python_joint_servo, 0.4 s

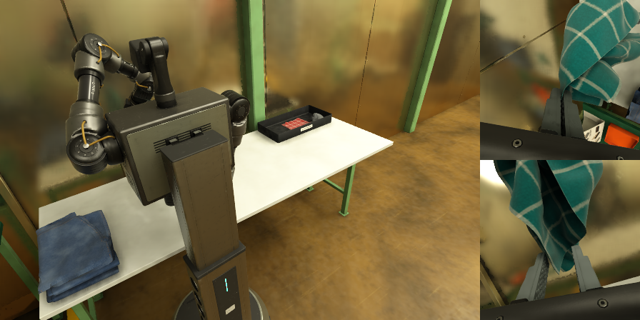R joints 5 -7 -57 81 50 15 -164, 522 40 212, 96 12 26, 19 -95 -25, 32. L joints 133 -17 -122 101 -75 4 -88, 555 30 449, 63 33 -71, -77 40 -50, 2. Torso joints 876. Base. Camera -792 282 964, 71 -45 -54, -58 -81 -7
right.servo_j([0.085, -0.124, -0.988, 1.412, 0.874, 0.267, -2.866])
right.gripper.move(0.032)
left.servo_j([2.317, -0.297, -2.131, 1.767, -1.306, 0.066, -1.539])
left.gripper.move(0.002)
torso.move(0.876)
base.move(0.000, 0.000, 0.000)

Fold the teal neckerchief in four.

right.gripper.move(0.000)
left.servo_j([2.317, -0.297, -2.131, 1.767, -1.306, 0.066, -1.541])
left.gripper.move(0.001)
